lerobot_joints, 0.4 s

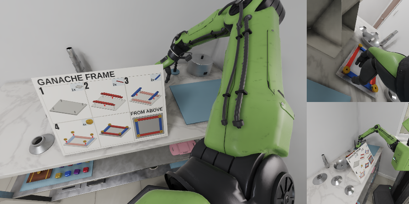R joints -43 128 78 54 82, 501 -407 74, -4 0 -100, 50 87 -2, 41, tips 15 19 124, 24 75 126, 6 75 126, -10 40 66. Torso joints 599. Base. Head -38 48. Camera 112 -48 493, 53 -41 -74, -62 -79 0
{"j1.pos": -43.0, "j2.pos": 128.2, "j3.pos": 77.9, "j4.pos": 53.7, "j5.pos": 82.1, "grip.pos": 43, "thumb_x.pos": 14.7, "thumb_y.pos": 18.9, "thumb_z.pos": 124.1, "index_x.pos": 23.8, "index_y.pos": 75.0, "index_z.pos": 125.5, "middle_x.pos": 6.2, "middle_y.pos": 75.0, "middle_z.pos": 125.6, "ring_x.pos": -10.0, "ring_y.pos": 40.3, "ring_z.pos": 65.9, "t1.pos": 599.2, "forward.pos": 0.0, "left.pos": 0.0, "turn_left.pos": 0.0, "pan.pos": -38.0, "tilt.pos": 48.1}

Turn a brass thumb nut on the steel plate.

{"j1.pos": -46.1, "j2.pos": 132.5, "j3.pos": 73.2, "j4.pos": 43.7, "j5.pos": 92.9, "grip.pos": 43, "thumb_x.pos": 14.8, "thumb_y.pos": 18.6, "thumb_z.pos": 124.1, "index_x.pos": 23.7, "index_y.pos": 75.0, "index_z.pos": 125.5, "middle_x.pos": 6.2, "middle_y.pos": 75.1, "middle_z.pos": 125.5, "ring_x.pos": -10.0, "ring_y.pos": 40.3, "ring_z.pos": 66.0, "t1.pos": 599.3, "forward.pos": -0.1, "left.pos": 0.0, "turn_left.pos": 0.0, "pan.pos": -37.9, "tilt.pos": 48.1}
